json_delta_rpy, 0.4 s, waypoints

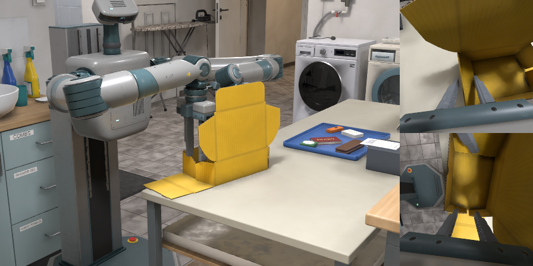R 532 -145 80, 0 1 -100, 97 -25 0, 50. L 581 69 44, 44 -21 -87, -28 -96 9, 45. Base. Camera 1412 -1330 570, -57 78 -28, 81 59 0

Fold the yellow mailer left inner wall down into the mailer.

{"right": {"position": {"x": 1.5, "y": -0.4, "z": -9.5}, "rotation": {"roll": -0.2, "pitch": -0.5, "yaw": 0.0}}, "left": {"position": {"x": 1.1, "y": 3.3, "z": -7.7}, "rotation": {"roll": 3.8, "pitch": -7.7, "yaw": 2.5}}, "base": {"forward": 0.1, "left": 0.0, "turn_left": 0.0}}
